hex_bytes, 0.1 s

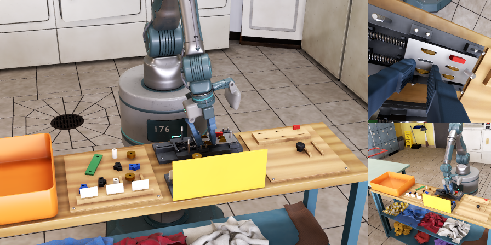R 82 880 1483, 18 98 4, 95 -18 26, 25. Base. Camera 1725, 0 48 87, 100 0 0

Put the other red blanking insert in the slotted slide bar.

7FC8137DD800800800B96800800800
